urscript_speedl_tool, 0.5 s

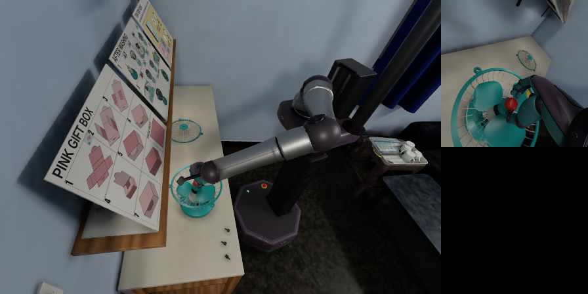R -45 775 519, 0 100 0, -40 0 92, 40, tips 15 19 124, 24 74 125, 6 74 125, -10 40 66, -21 39 60. Base. Camera 957, 5 73 69, 100 -8 0

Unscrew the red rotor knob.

speedl(in_tool([-0.001, 0.000, -0.001, 0.00, 0.01, -0.18]), a=5)
rq_move(187)
set_thumb([0.000, 0.011, 0.000])
set_index([0.000, -0.020, 0.000])
set_middle([0.000, -0.015, 0.000])
set_ring([0.000, 0.000, 0.000])
set_little([0.000, 0.000, 0.000])
set_base([0.000, 0.000, 0.000])
